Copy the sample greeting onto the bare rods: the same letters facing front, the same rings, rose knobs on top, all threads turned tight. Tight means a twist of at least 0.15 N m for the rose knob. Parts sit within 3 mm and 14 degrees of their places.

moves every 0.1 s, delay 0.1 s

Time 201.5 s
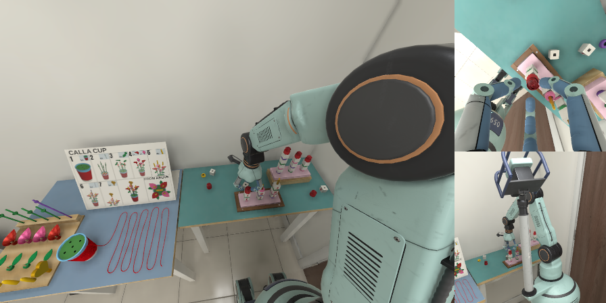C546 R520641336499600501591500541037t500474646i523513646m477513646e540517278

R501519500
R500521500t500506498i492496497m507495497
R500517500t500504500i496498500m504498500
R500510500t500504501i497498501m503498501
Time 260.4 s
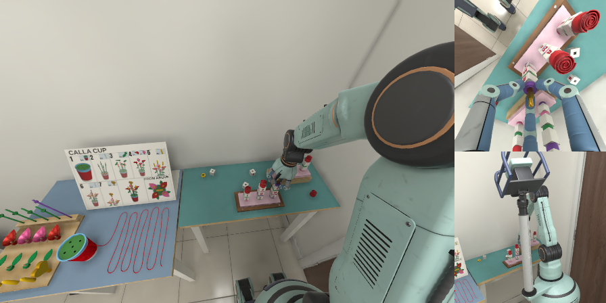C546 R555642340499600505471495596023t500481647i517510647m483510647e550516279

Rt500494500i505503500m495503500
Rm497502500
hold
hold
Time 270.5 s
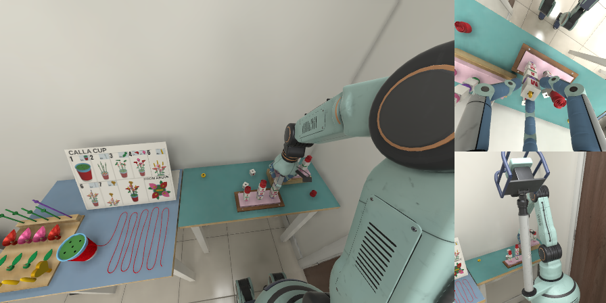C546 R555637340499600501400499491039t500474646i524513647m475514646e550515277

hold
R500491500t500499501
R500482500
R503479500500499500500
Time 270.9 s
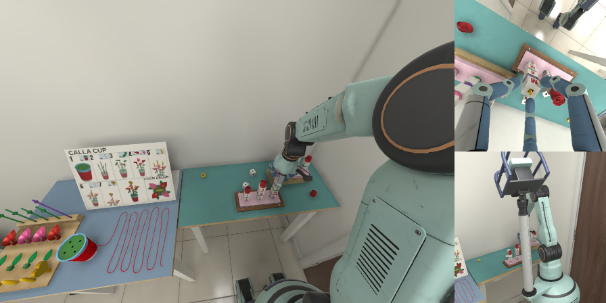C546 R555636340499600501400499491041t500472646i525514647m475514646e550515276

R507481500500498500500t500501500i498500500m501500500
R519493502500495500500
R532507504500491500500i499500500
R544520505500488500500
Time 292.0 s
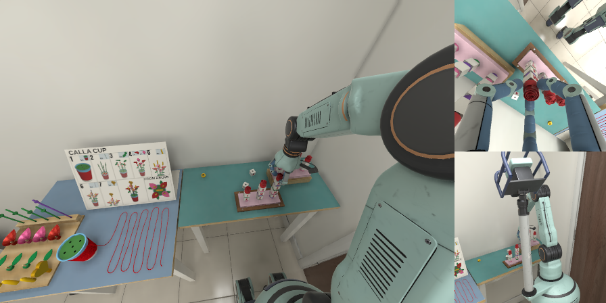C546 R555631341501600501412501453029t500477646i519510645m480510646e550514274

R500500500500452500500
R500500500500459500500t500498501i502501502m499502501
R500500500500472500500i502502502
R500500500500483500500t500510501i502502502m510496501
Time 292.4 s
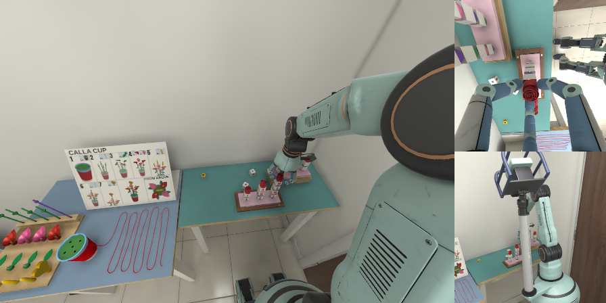C546 R555631341500600501458501409031t500476646i520511646m479511646e550514274

R500500500500493500500t500502499i498499499m503499499
Rt500506498i491495497m508496497
Rt500506496i487493495m510494494
R500500500500505500500m509494495
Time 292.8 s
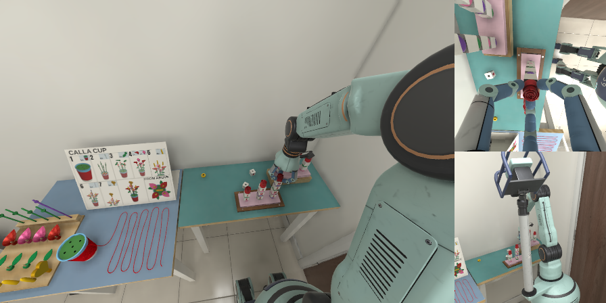C546 R555631341500600501468501405024t500480646i518510646m483510646e550514273

R500499500500512500500t500505498i493496497m507496497
R500499500500522500500
R501500500500535500500
R501500500500545500500m507495497
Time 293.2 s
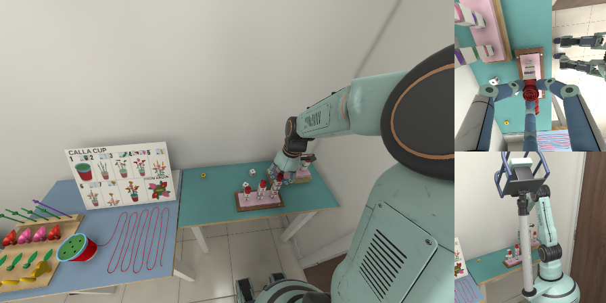C546 R555631341500600501445501416023t500481646i517509646m483510646e550514273

R501499500500550500500
R501500500500553500500t500506498i491495496m508494496
R501500500500553500500t500507497i490495495m510493495
R501499500500554500500i489494495
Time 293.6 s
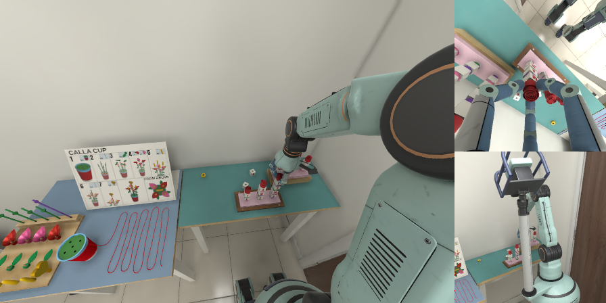C546 R555631341500600501403501476023t500481646i517510646m483510646e550514274

R501500500500554500500
R501500500501553500500
R501499500501553500500
R501499499500552500500
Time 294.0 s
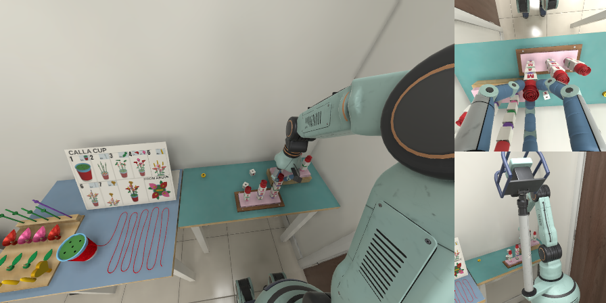C546 R555631341500600501416500554023t500481646i517510646m483509646e550514274

R500500499500553500500
R500500499500553500500
R500500499500554500500
R500500499500554500500
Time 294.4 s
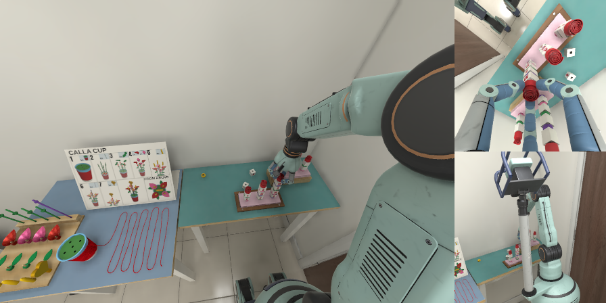C546 R555631340501600501479500598023t500481646i517510646m483509646e550514273

R500500499500554500500
R500500499501553500500
R500500499501553500500
R499500499500554500500
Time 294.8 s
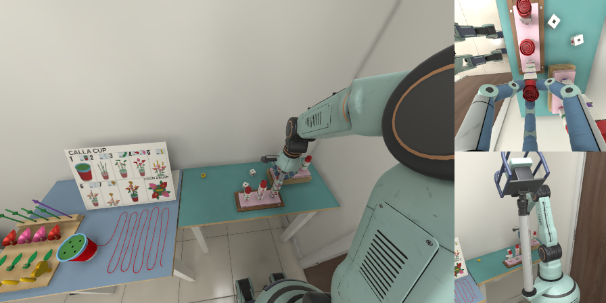C546 R555631340501600501556499583023t500481646i517510646m483509646e550514273

R499500500500553500500
R499500500500553500500
R499500500500554500500
R499500500501554500500
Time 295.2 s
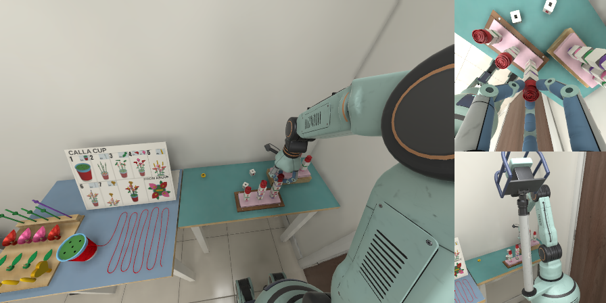C546 R555632340501600500598499518023t500481646i517510646m483509646e550514273

R499500500501554500500
R499500500500553500500
R499500500500553500500
R499500500500550500500
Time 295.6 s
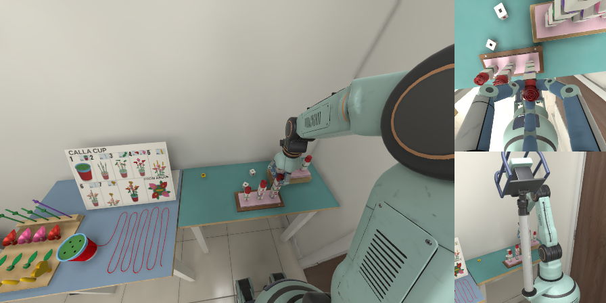C546 R555632340501600501581500441023t500481646i517510646m483509646e550514273

R499499500500549500500
R499499501500541500500
R499500501501528500500
R500500500500516500500t500505498i490495495m507494496
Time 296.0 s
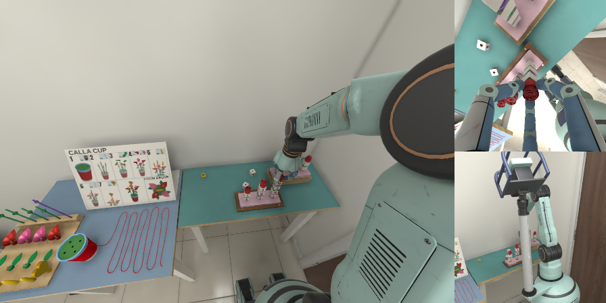C546 R554632340500600500528500404023t500481646i517509646m483509646e550514274

R500499500500507500500t500504499i492496496m505495497
hold
hold
Rm506496497
R499500500500497500500t500503499i495497498m504498498
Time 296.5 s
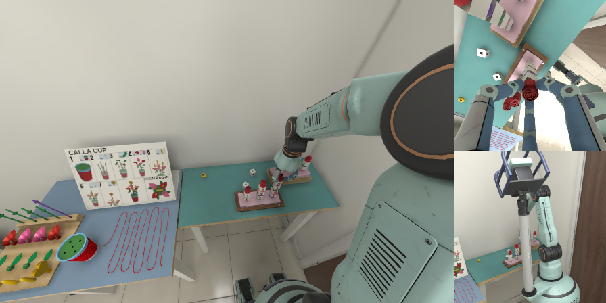C546 R554632340500600501518501402023t500480646i517509646m483508646e550514274

R499500499500490500500t500501500i499500500m501500500
R499500499500480500500t500498500i502501500m498501500
R500500499500468500500t500496500i503502500m497502500
R500500499500457500500t500496500i503501500m496503500
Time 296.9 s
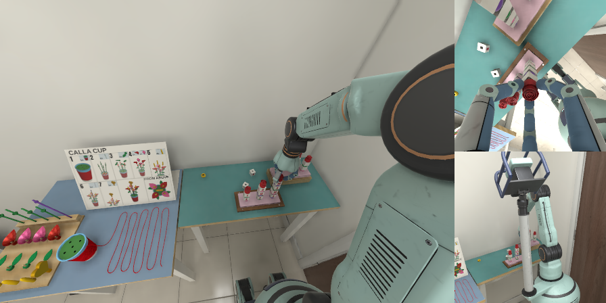C546 R554632340500600501533501406026t500479647i518510646m482508647e550514273

R500500499500451500500m497502500
R500500499500448500500i502501500m498502500
R501500500499448500500m499502500
R501500500499448500500i501501500
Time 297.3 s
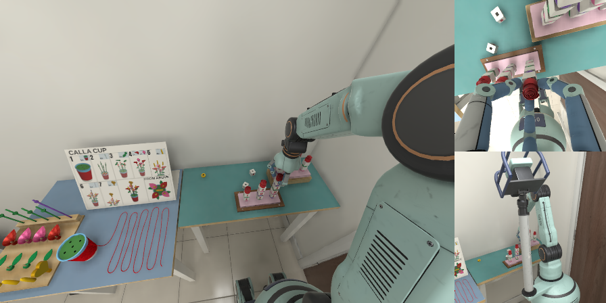C546 R554632340500600501587500450033t500475647i521511646m479511646e550514273

R501500500500447500500
R501500500500447501500
R501500500500448500500
R500500500500448500500
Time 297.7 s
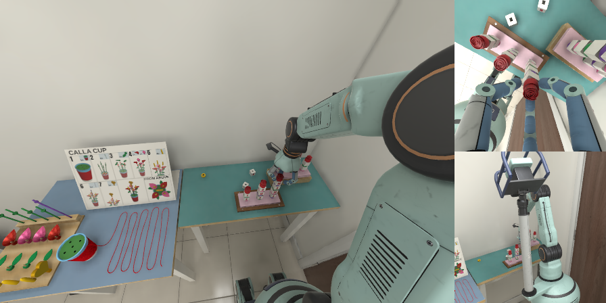C546 R555631340500600501596500527035t500475647i522512646m478512646e550514273

R500500500500448500500
R501500500500447500500
R501500500500448500500
R500500501500448500500
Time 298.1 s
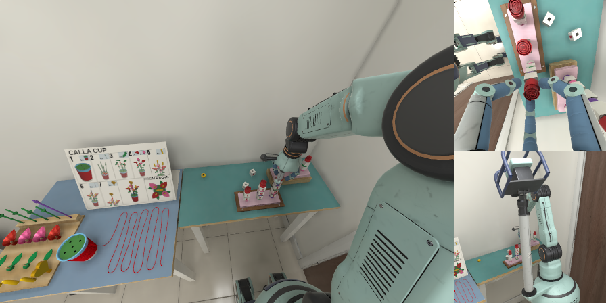C546 R555632340500600501549499587035t500475647i522512646m478513647e550514273

R500500501500448500500
R500500501500448500500
R500500501500448500500
R500500501500447500500
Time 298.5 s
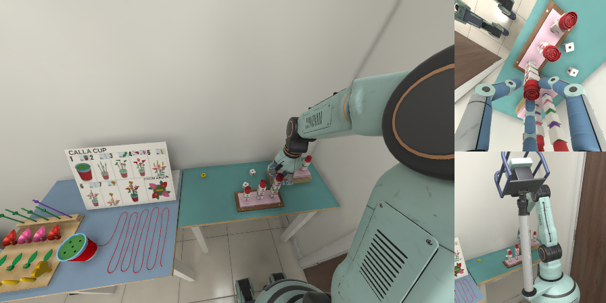C546 R555632340500600501482499598035t500475647i522512646m478513647e550514273

R500500500500448500500
R500500500500449500500
R500500500500451500500
R499500501500458499500t500501500i499500500m501500500
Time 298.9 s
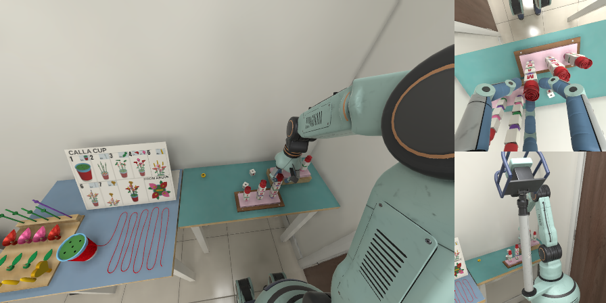C546 R555631340499600501413499549035t500475647i522512646m478513647e550514274

R499500501500469499500
R500500500500482500500t500506500i496498500m504498500
R500500499500492500500
R500500500t500506500i496498500m504497500
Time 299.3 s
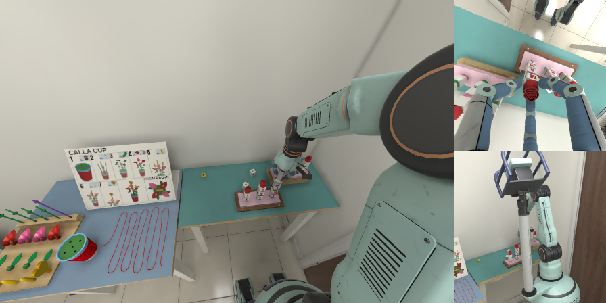C546 R555631341500600501400500503032t500477647i521512646m479512647e550514274

Ri496498500m504497500
Rt500504498i497498498m504498498
Rt500513493i484491491m516491491
Rt500521488i475485483m525486483
Rt500523487i473484482m528484481
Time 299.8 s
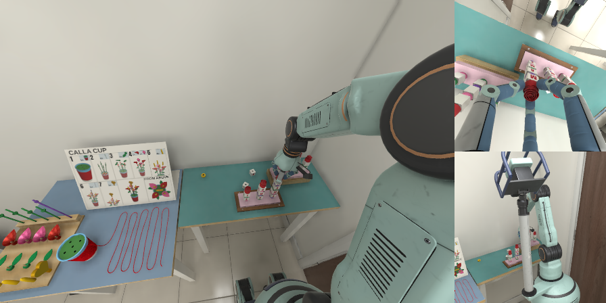C546 R555632341500600501400500501023t500482646i517510646m483510646e550514274

Rt500524486i471483480m529483479
Ri471483479m530483479
hold
R500499500500503500500t500524486
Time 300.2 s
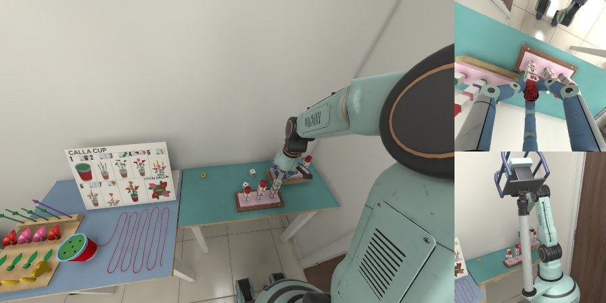C546 R555632341500600501400500501021t500483646i516510645m483509646e550514274

R501499499500510501500
R501500499500521501500
R501501499500535500500
R501501500500544500500
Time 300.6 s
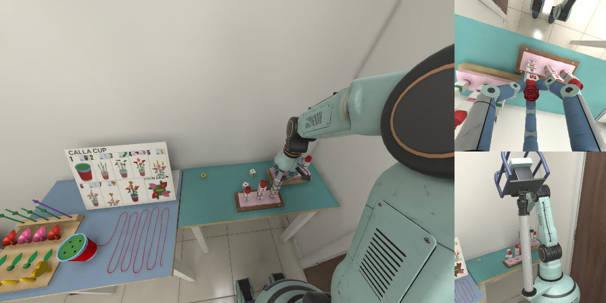C546 R555632340499600501402499518021t500483646i517509645m485511645e550514274

R501501500500550500500
R501501499500554500500i469486479m527481479
R500501499499555500500
R500501499499555500500
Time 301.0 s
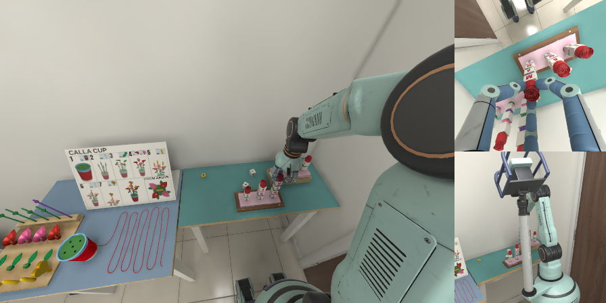C546 R555632340500600501438499579021t500483645i518508645m485511645e550514274

R501501499500555500500
R501501499500555500500
R501501499500554500500
R500501499500555500500
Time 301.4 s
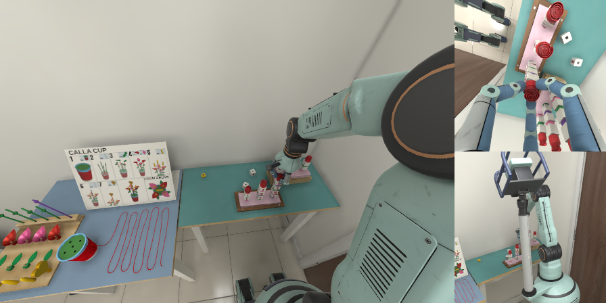C546 R555632340500600501506499600021t500483645i518509645m485511645e550514274

R500501499500555500500m526480479
R500501499500555500500
R500501499499555500500
R500501500499554500500i468487479
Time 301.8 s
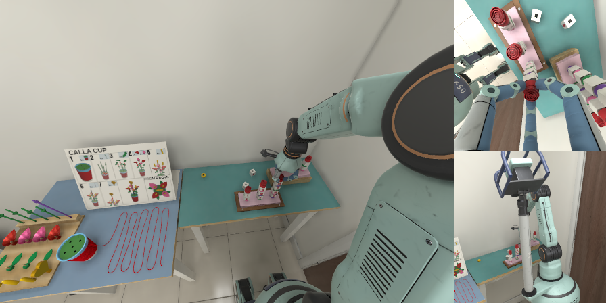C546 R555632340500600501583500555021t500483646i518508645m485510645e550514273

R500501500500551500500
R500501499500544500500
R500501499500533500500
R500501500500521500500
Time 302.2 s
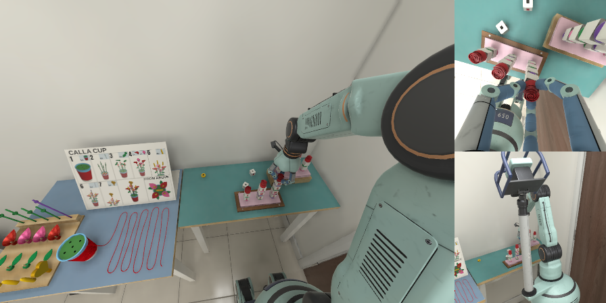C546 R555632340500600501600501492021t500483646i518508645m485510645e550514273

R500501500500510500500
Ri467489479m525478480
hold
hold
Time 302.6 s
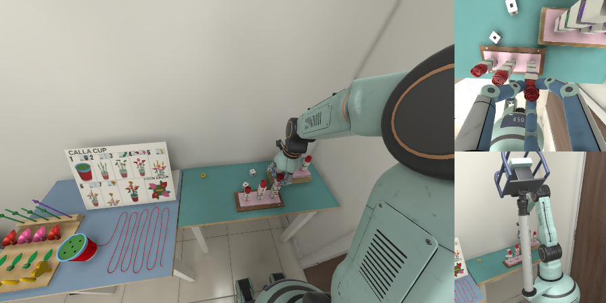C546 R554632340500600501594501466021t500483646i518507645m486511645e550514273

R501501499499507500500i466490479m524477480
R501501499499514499500
R500501499499519499500
R500501499499522500500
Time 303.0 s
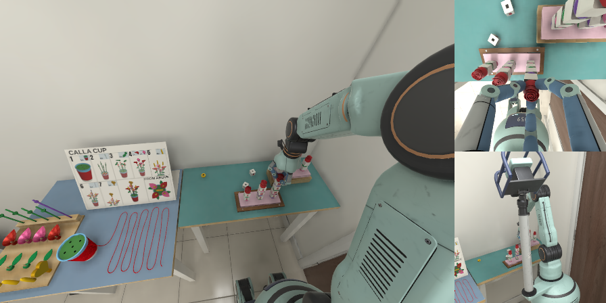C546 R555632340500600501590500457021t500483646i518508645m485510645e550514274

R500501500500521500500
R500501500500517500500t501524486i466490478
R500501499500510500500
hold
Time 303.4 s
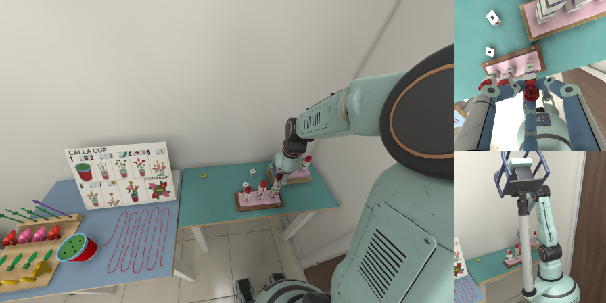C546 R555632340500600500574500433021t500483646i518508645m485511645e550514274

Rt501524486i466492478m524476479
Rt501524486
R500501500500500500500t501524486
R500501500500494500500t501524486
R500500500500488501500t501522487i467494480m522477481
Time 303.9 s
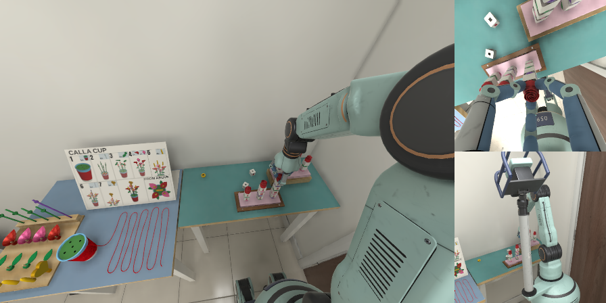C546 R555632340501600500573500431020t500483646i518507645m485511645e550514274

R500500500500488501500t501520489i470495483m520478484
R500500500500491500500t501514493i480492489m516484489
R499500499500494500500t500505498i493497497m507495497
R499500499500497500500t500499500i502499500m502503499
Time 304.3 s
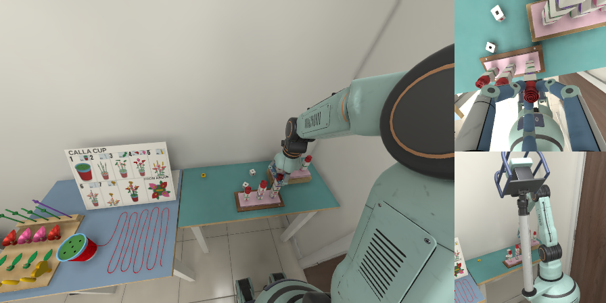C546 R555632340500600500583500445021t500483645i515510645m481507646e550514274

R500500500500498500500t500497500i504500500m500504500
R500499500t500499500i501499500m502502500
R500498500500499500500t500498500i501500500m500502500
R500494500t500494500i504502500m497502500
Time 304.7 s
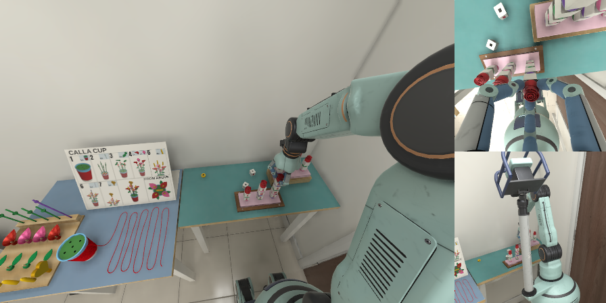C546 R555632340500600500586500448026t500480646i519510645m482511646e550514274

R500484500500499500500t500492500i505503501m495502500
R500476499500497500500t500492500i506504501m494503500
R498479496500488500500t500496500i503502501
R495485492499477500500t500496501i504503501m495503501
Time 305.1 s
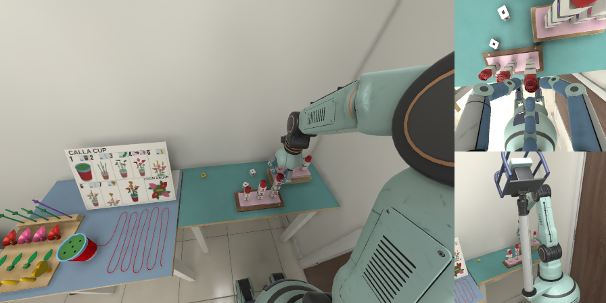C546 R554626340500600501587500451038t500472646i524513646m478513646e550512270

R491492488499465500500
R490497485500457501500t500494500i505503500m494503500
R489500483500452501500
R489502483500451500500t500496500i504502500m496503500
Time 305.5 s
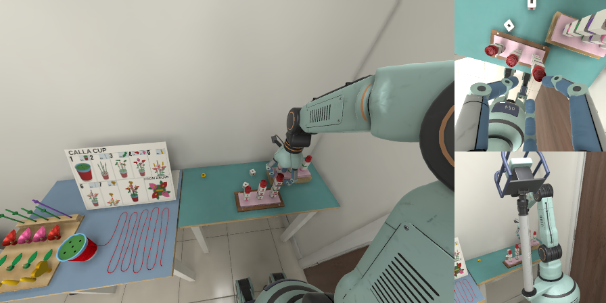C546 R552622336500600500599500489046t500469647i527515647m474515647e549510263

R489504484500450500500t500496500i504502500m496503500
R489504484500450500500t500494500i505503500m495503500
R489505483499450501500m495503500
R489506483499450501500t500495500i505503500m495503500
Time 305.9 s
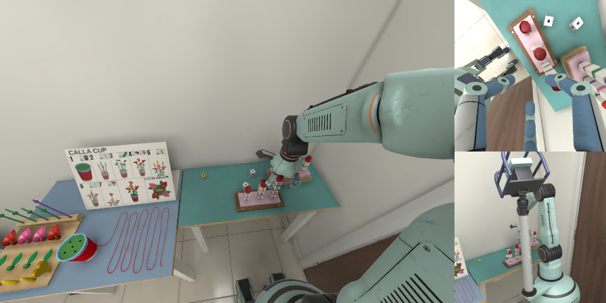C546 R546623328500600501576499565060t500462647i533518647m468519646e548509258

R489506483500451500500t500496500i504503500m496502500
R489506484500451500500t500496500i504503500m496502500
R489507483500450501500
R489508483499451501500
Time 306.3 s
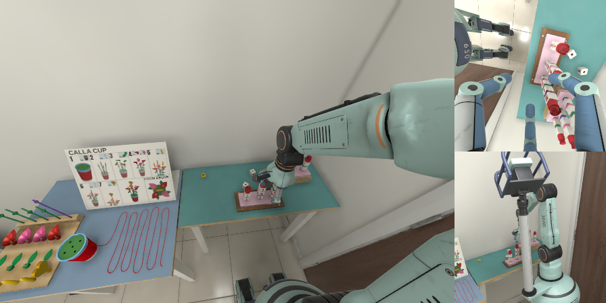C546 R542625320500600501511499599071t500456647i538522647m463522646e548508254

R489507485500454500500
R490506486500458500500
R493505489500468500500
R496503493500480500500
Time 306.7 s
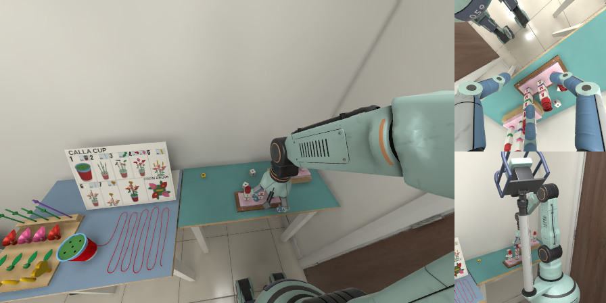C546 R537629313500600501444499583074t500455647i539523647m461522646e549507251

R498501497500490501500
hold
hold
hold
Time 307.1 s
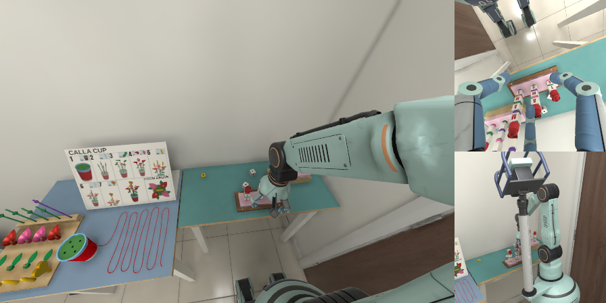C546 R536629311499600501429499571074t500455647i539523647m461522646e549507250

hold
hold
hold
R500501500
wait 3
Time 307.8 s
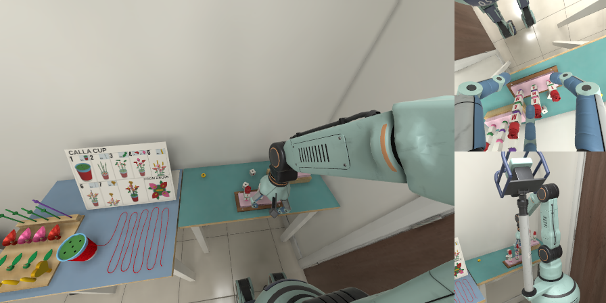C546 R536630312499600501429499571074t500455647i539523647m461522646e549507250

hold
hold
hold
hold
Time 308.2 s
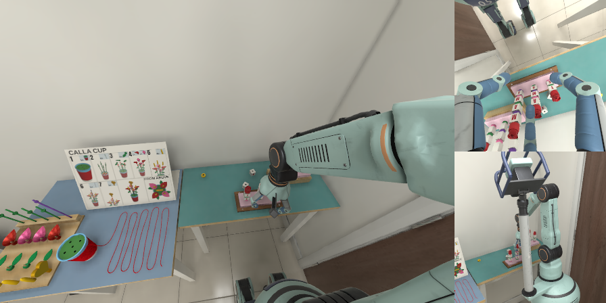C546 R536630312499600501429499571074t500455647i539523647m461522646e549507250

hold
hold
